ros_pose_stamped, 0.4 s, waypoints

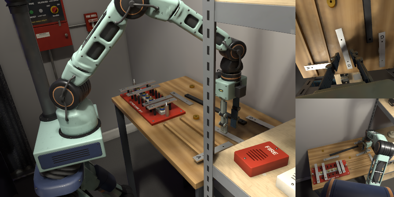R 551 -123 52, 0 -1 -100, 94 33 0, 41. Base. Camera 109 -840 577, 19 88 -44, 96 -25 -10
pose: {position: {x: 0.5507, y: -0.1234, z: 0.0521}, orientation: {x: 0.578, y: 0.816, z: -0.002, w: 0.002}}
gripper: {position: 0.0413}
base: {forward: 0.0000, left: 0.0000, turn_left: 0.000}

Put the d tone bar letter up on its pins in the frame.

pose: {position: {x: 0.5520, y: -0.1226, z: 0.0289}, orientation: {x: 0.574, y: 0.819, z: -0.003, w: 0.002}}
